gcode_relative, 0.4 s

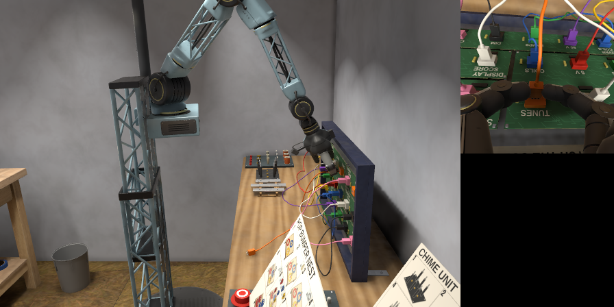R 659 -289 285, 43 -1 -90, 13 99 5, 14, tips 0 -21 158, 30 126 155, 0 16 160, -30 119 162. Base. Camera 187 -1568 753, 7 96 -28, 100 -9 -5

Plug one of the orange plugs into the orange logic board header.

G91 G1 X4.7 Y-0.1 Z0.0 A0.0 B0.0 C0.0 S0.0
